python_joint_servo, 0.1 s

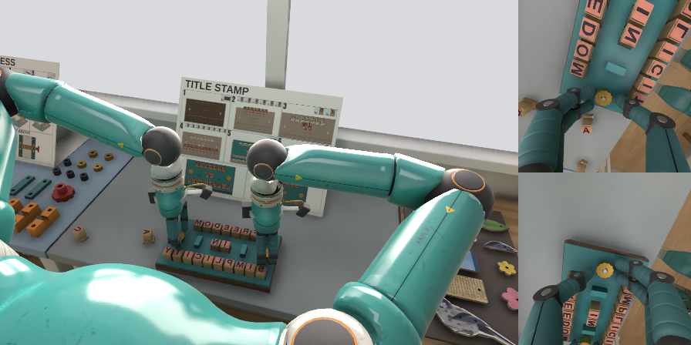R joints 115 60 -72 126 -83 90 74, 395 -95 856, 0 -1 -100, -95 -31 1, 29, tips 0 -23 145, 12 22 146, -12 22 146. L joints 134 64 -96 129 -77 73 -71, 388 101 855, 0 0 -100, -94 -34 0, 29, tips 0 24 145, 12 -22 147, -12 -23 146. Torso joints 355. Base. Camera -77 -196 1451, 76 19 -63, 25 -97 1
right.servo_j([2.001, 1.052, -1.251, 2.196, -1.444, 1.564, 1.285])
right.gripper.move(0.029)
right.move_thumb(0.000, -0.023, 0.145)
right.move_index(0.012, 0.022, 0.146)
right.move_middle(-0.012, 0.022, 0.146)
left.servo_j([2.346, 1.109, -1.672, 2.244, -1.352, 1.272, -1.233])
left.gripper.move(0.029)
left.move_thumb(0.000, 0.024, 0.145)
left.move_index(0.012, -0.022, 0.147)
left.move_middle(-0.012, -0.023, 0.146)
torso.move(0.355)
base.move(0.000, 0.000, 0.000)

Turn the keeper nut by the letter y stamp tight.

right.servo_j([1.983, 1.047, -1.229, 2.198, -1.452, 1.582, 0.808])
left.servo_j([2.364, 1.103, -1.692, 2.237, -1.343, 1.260, -0.767])
left.move_thumb(0.000, 0.023, 0.145)
left.move_index(0.012, -0.023, 0.147)
